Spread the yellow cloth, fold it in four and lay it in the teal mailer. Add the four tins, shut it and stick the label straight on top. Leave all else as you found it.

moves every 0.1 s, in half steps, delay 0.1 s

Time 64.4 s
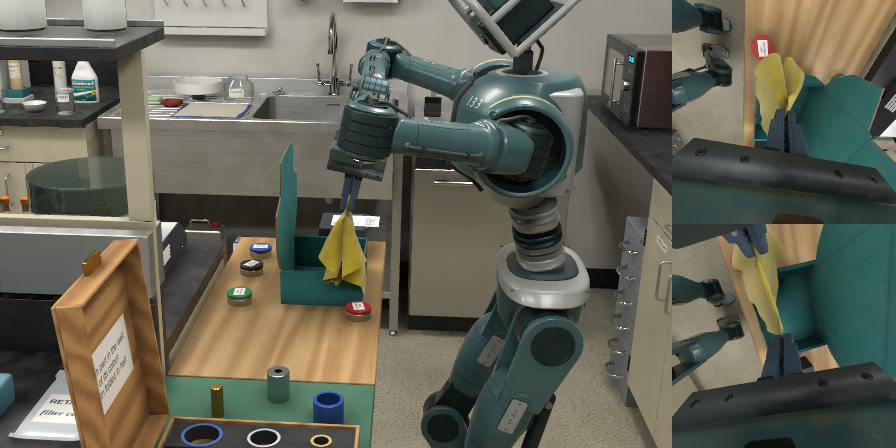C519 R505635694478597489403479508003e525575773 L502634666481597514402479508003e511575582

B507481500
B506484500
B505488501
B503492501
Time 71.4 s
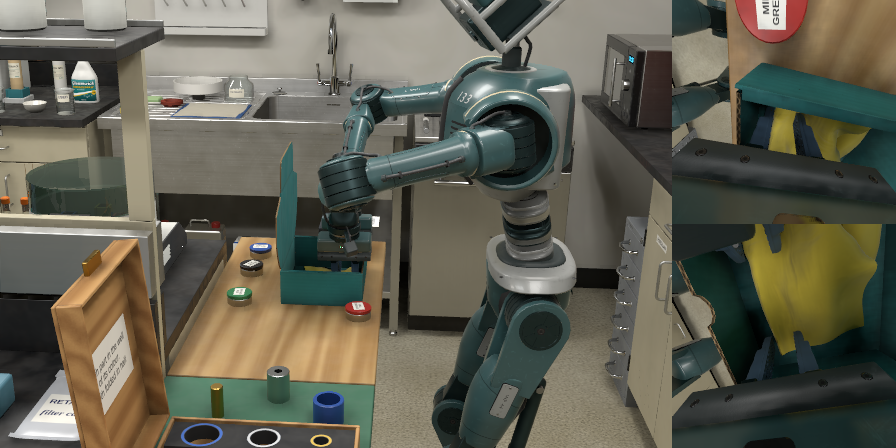C519 R506686705502599488400503507028e518604781 L503685678503599511400502507028e503602602

R500504500
R500506500 L500504500501500497500
R500506500
hold
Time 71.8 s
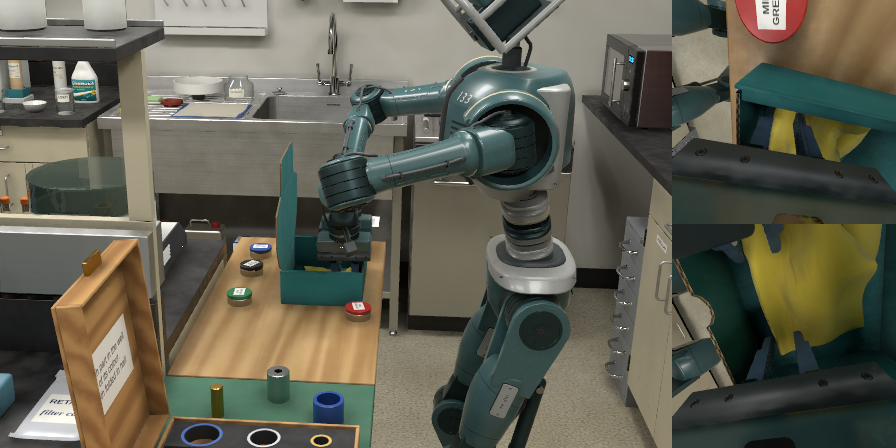C519 R506687705502599488400502507028e518604781 L503685678503599512400502507028e503602602

R500506500499500498493 L500504500500500500493
hold
R503506501499500498491 L501504497499500498486
hold
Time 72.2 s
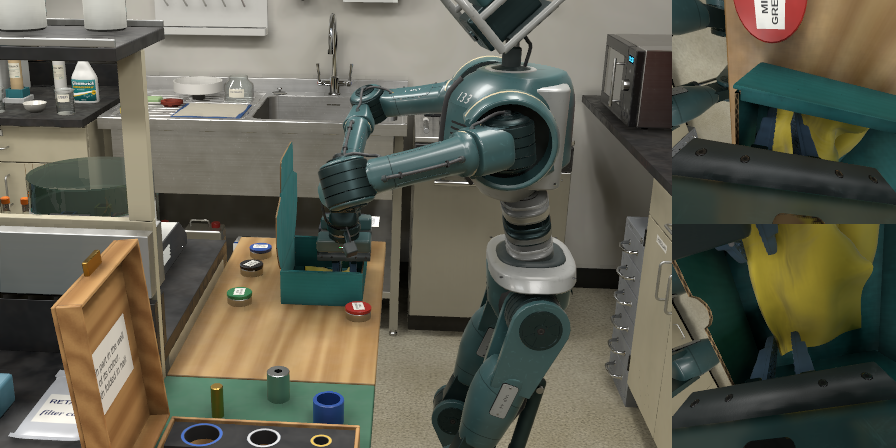C519 R505687705502599488400503507017e518604781 L502685678502599512400502507016e503602602

R503504501500500500493 L500504500499500498493
L500504500499500498493
R499506503
hold
R500506500 L500504500
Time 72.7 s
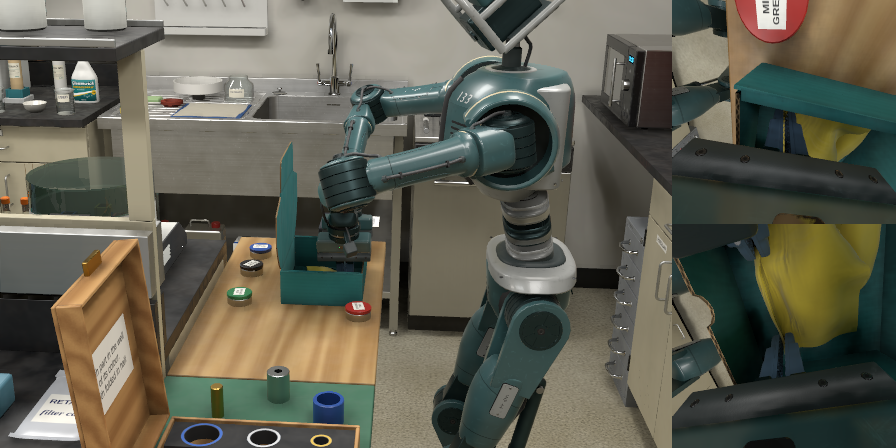C519 R506687705501599488400502507006e518605781 L503685678503599512400503507004e503602602

L499504498
R499506503
L499506498
R500506500 L500506500
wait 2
R488480502502500506500 L491480499500500508500
R476456503502500514500 L481456500501500516500
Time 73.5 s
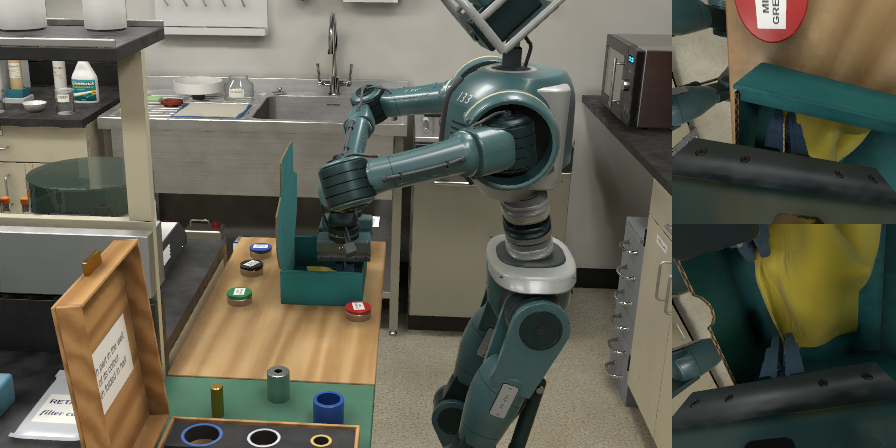C519 R506686705501599488400502507005e518605781 L503685678503599512400502507004e503603602

R469440501501500523495 L473442502501500523495
R467436502501500525500 L471436501502500527500
R465434501502500527500 L466434500502498527500
R465434501502500527500 L463436501502498527500
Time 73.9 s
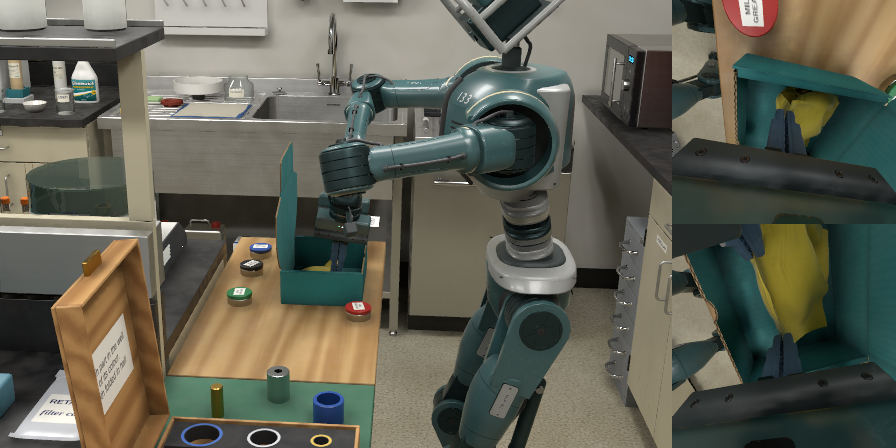C519 R498673706484598489401485507002e518598783 L497671678485598513402484507001e503596600

R466434500501500525500e499460503 L465434502501500525500e501458496
R469434501503500522500 L469434501501500523500e503458495
R475436501502500520500 L475438501502500520500e505464494
R479440500501500516500 L479442500501500516500e505468494
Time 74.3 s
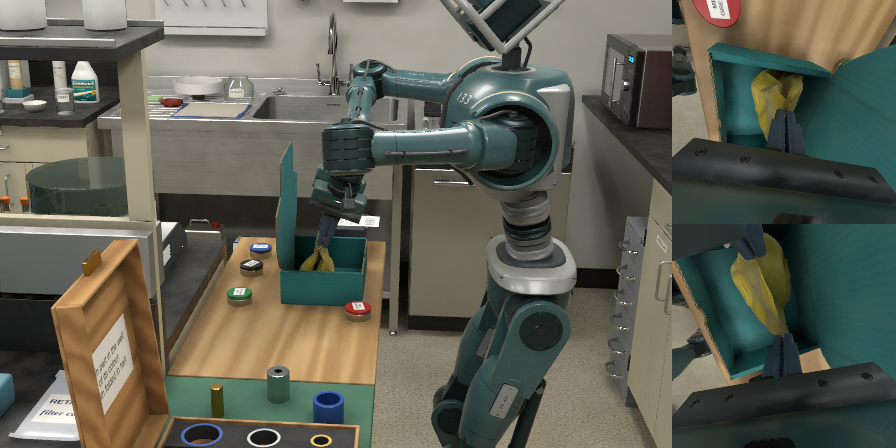C519 R491658706467594491406467507002e519590784 L489657678467593514406466506001e503587598

R483446499502500512500 L481444500502500512500e506466494
R487456500501500510500 L487454500501500510500e506472492
R493474498 L494474500e503488497
hold
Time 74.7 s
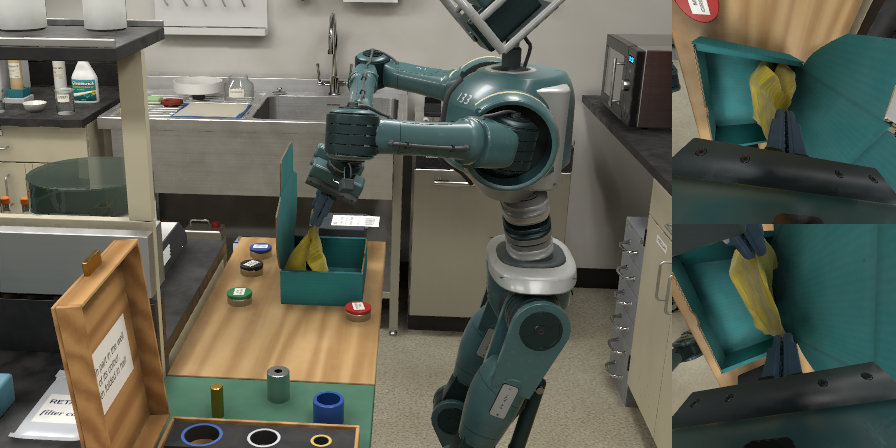C519 R488647706458590491409459507002e519583784 L486646678459590515410458506001e505580597

R498500501 L498500501
hold
hold
hold
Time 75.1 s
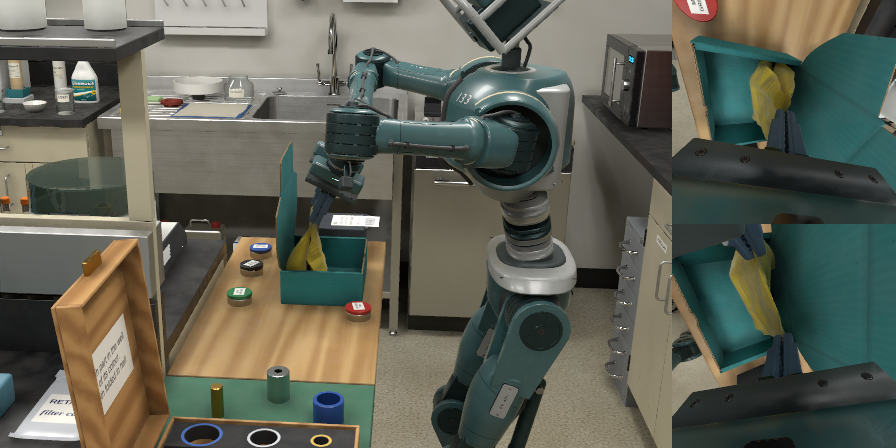C519 R487647706458590491409459507002e519583784 L486645678459590515410458506001e505580597

hold
hold
hold
hold
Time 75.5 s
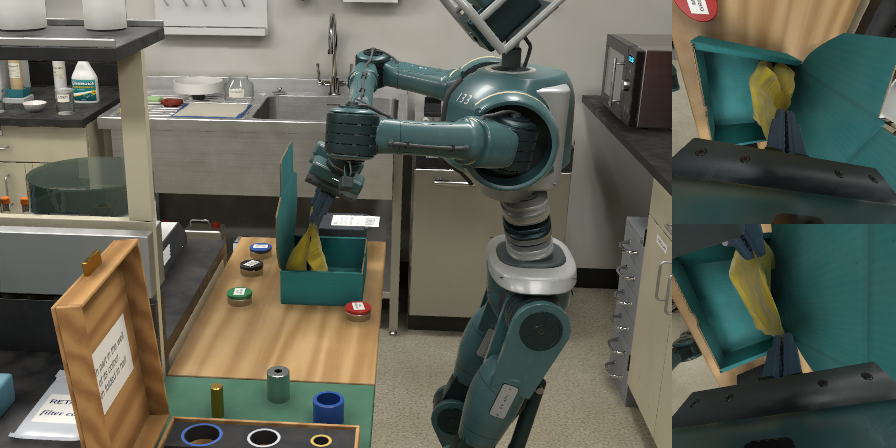C519 R487647706458590491409459507002e519583784 L486645678459590515410458506001e505580597

hold
hold
hold
hold
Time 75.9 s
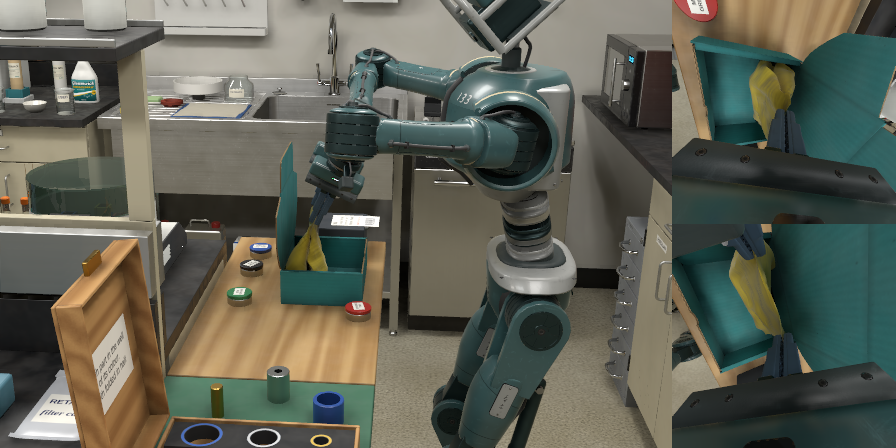C519 R487647706458590491409459507002e519583784 L486646678459590515410458506001e505580597

hold
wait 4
R514470498501500496500 L510472499499500496500
R527440498500500492500 L522442497499502490500
R531424499499500490500 L529424497498502488500
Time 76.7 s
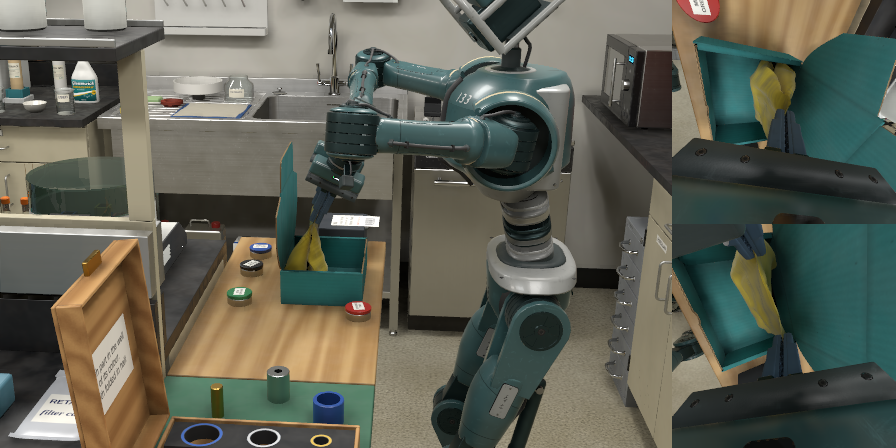C519 R488645705460591491409460507002e520581784 L487643678460591515409459506001e505578597

R529420499498500488500 L527420498498500488500
R527418498498498488500e513456502 L525418499498500488500
R522420497499500490500e512454498 L523420499500500487500
R520424498499500490500e511460496 L518426498499500490500
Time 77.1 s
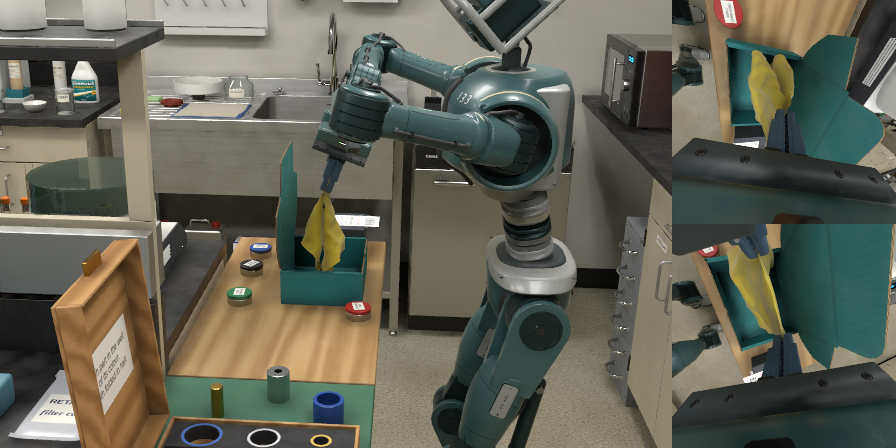C519 R495627705467594490405468507002e523572786 L493626678469594514406468507001e508570595

R518434498500500492500 L516436497500500492500
R510462499501500496500 L508462500
R502488499 L503488501499500498500
hold
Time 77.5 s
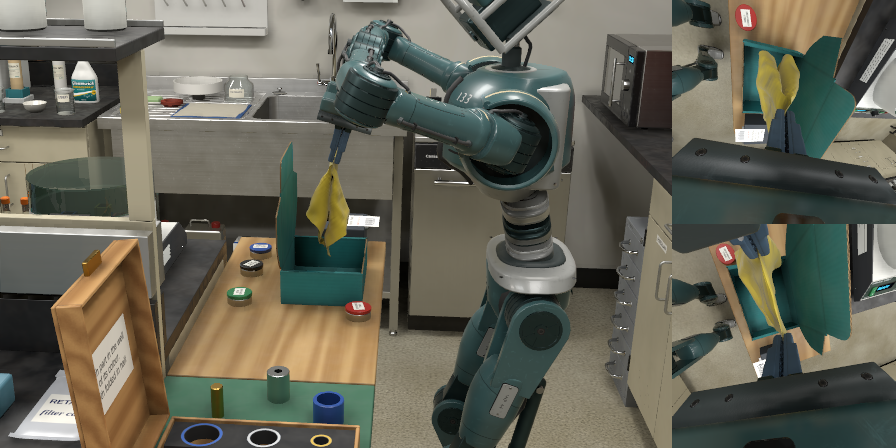C519 R499613705473596490404473507002e524566785 L496612678475596514404474507001e510564595

hold
hold
hold
hold
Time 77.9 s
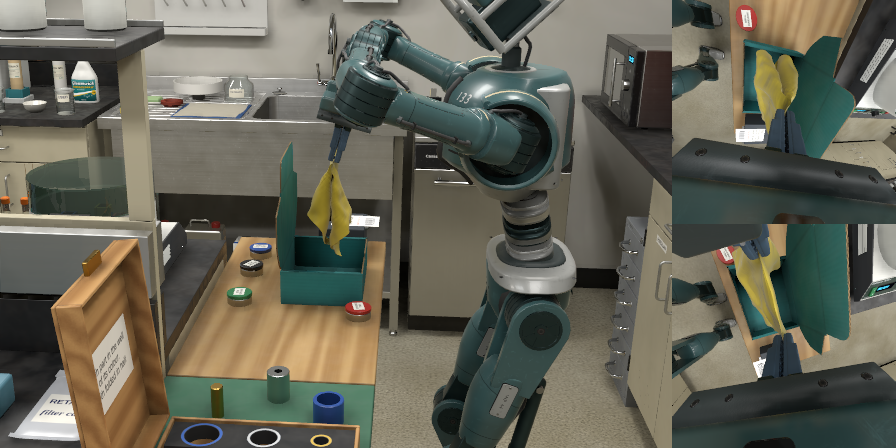C519 R498613705473596490404473507002e524565785 L496612678475596514404474507001e510564595

hold
hold
hold
hold
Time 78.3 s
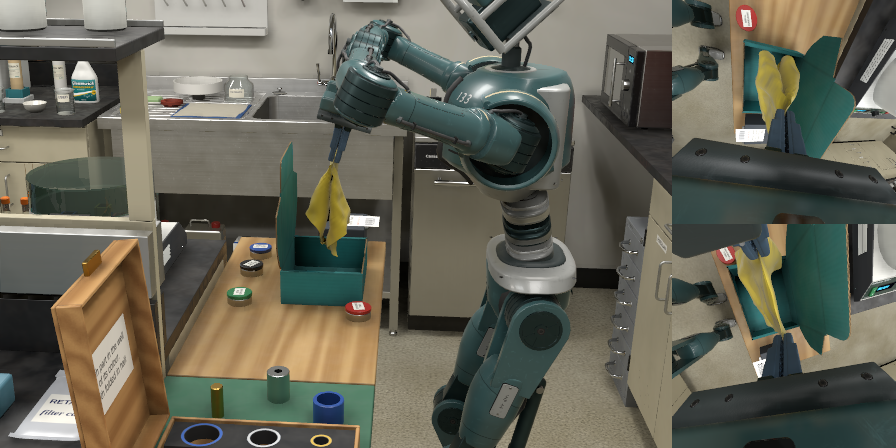C519 R498613705473596490404473507002e524566785 L496612678475596514404474507001e510564595

hold
hold
hold
hold
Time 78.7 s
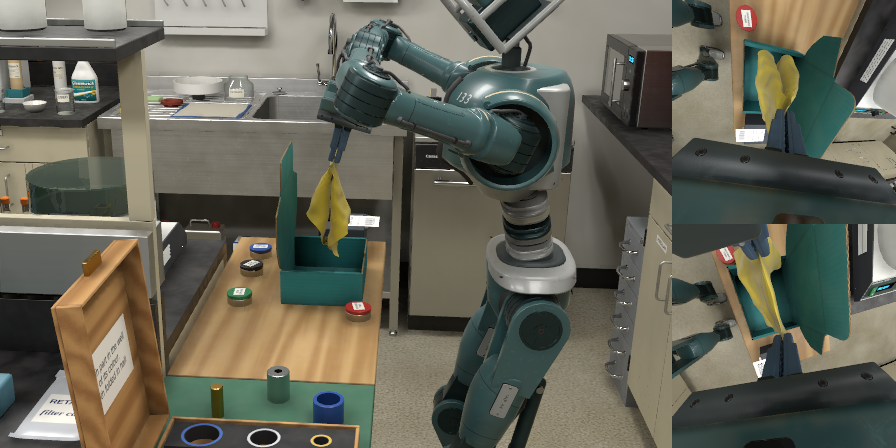C519 R498613705473596490404473507002e524566785 L496612678475596514404474507001e510564595

hold
hold
hold
hold
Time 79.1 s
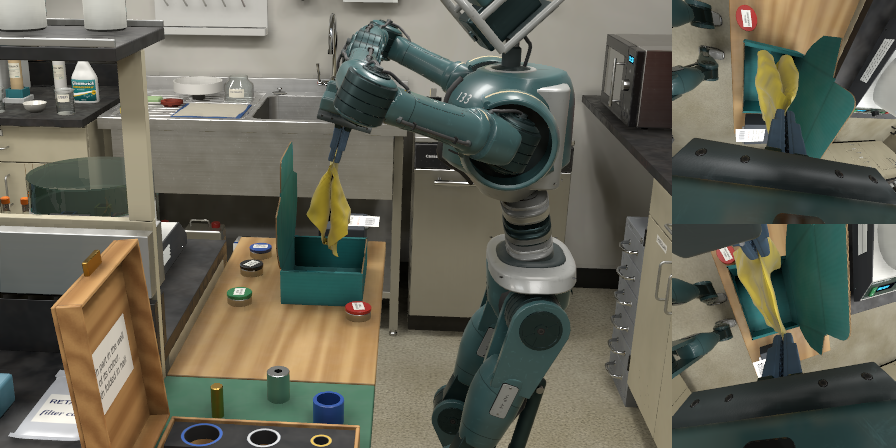C519 R498613705473596490404473507002e524566785 L496612678475596514404474507001e510564595

hold
B499501500
B498504500
R502500499 B497508500
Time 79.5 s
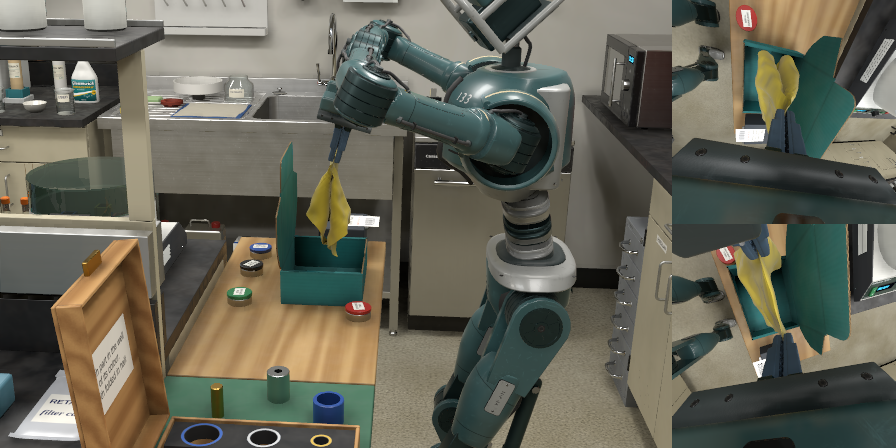C519 R498613705473596490404474507002e525566785 L496612678475596514404474507001e510564595

B496512500
B494516499
B492520499
B491523499
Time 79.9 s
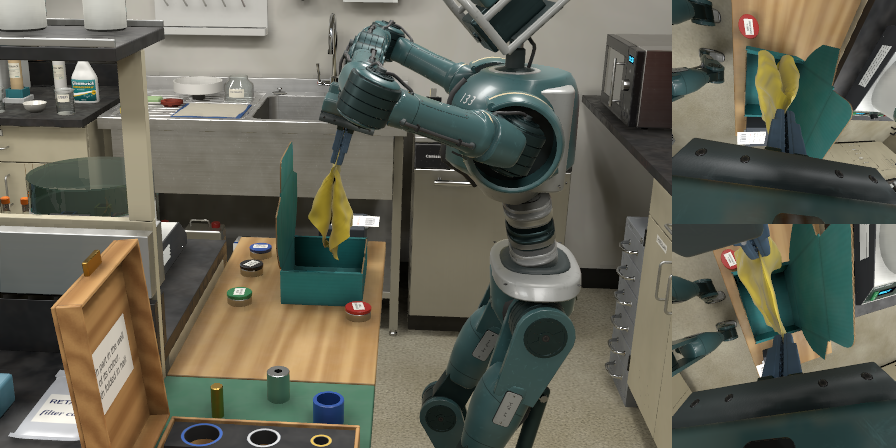C519 R500613700473596490404474507002e526566780 L498612673475596514404474508001e512564590

B490525500
L499500498 B489528500
B488530499
B487532499
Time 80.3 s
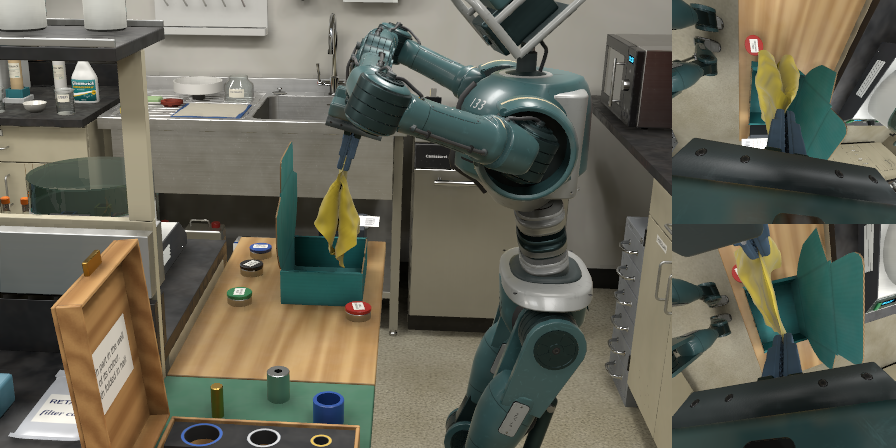C519 R504613689473596490404474507002e530566768 L501612661475596514404474508001e515564578

B486534499
B486536499
B486537499
B485537499
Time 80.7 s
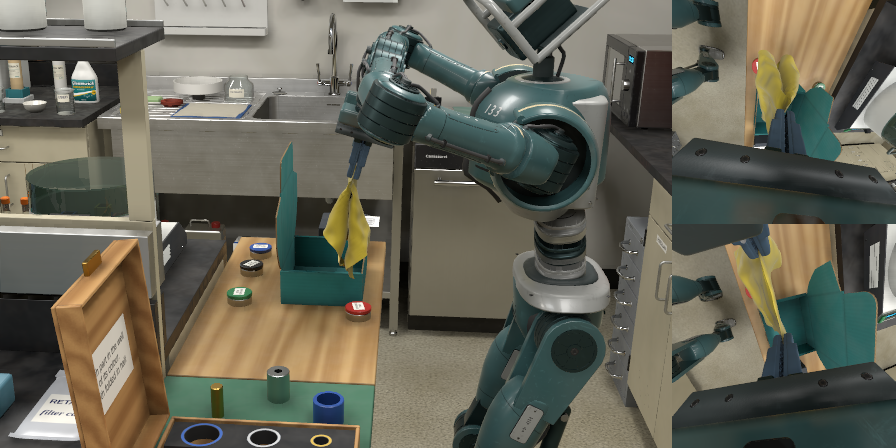C519 R509613673473596490404473507002e535566753 L506612646475596514404474508001e520564563

B485538499
B485538499
B485537499
R500500500499500498500 B486536499
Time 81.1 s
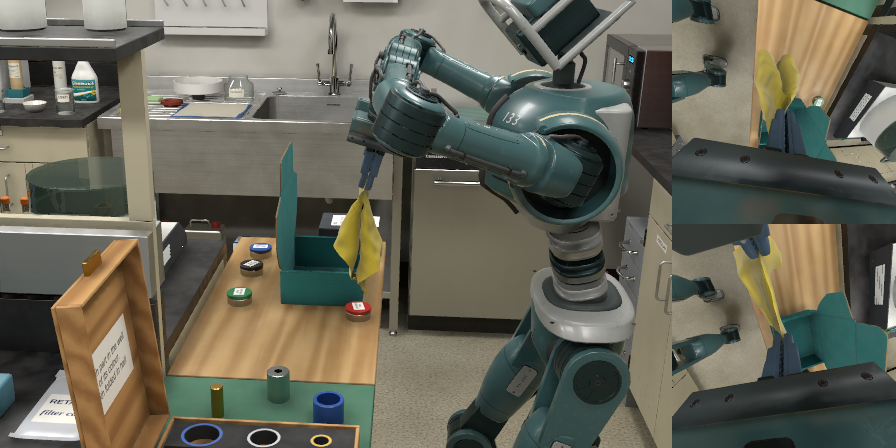C519 R514613656473596490404473508002e541566736 L512612629475596514404474508001e525564546

B486535499
R498500501 B487533499
B488531499
B489528499
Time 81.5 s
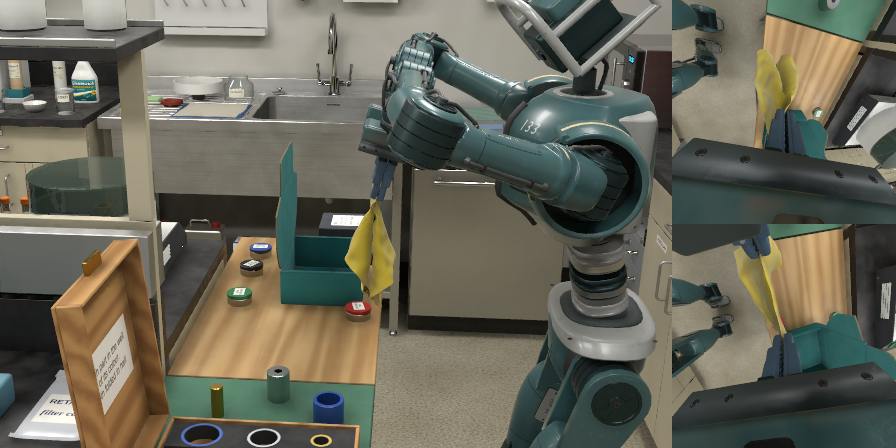C519 R519613640474596490404474508002e546566720 L517612613475596514404474509001e529564530

B489526499
B490523500
B492520500
B494517499
